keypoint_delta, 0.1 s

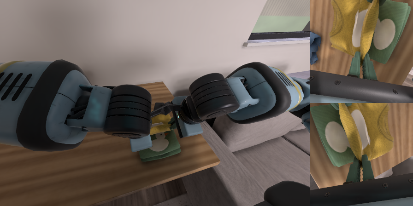R 65 302 250, -22 89 40, -21 -45 87, 7. L -44 302 217, -2 89 45, 26 44 -86, 7. Base. Head -16 38. Camera 1169, 0 62 78, 100 0 0

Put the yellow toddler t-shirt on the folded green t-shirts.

R503517488499497505501500497 L504516487498497506500501498 B500500500
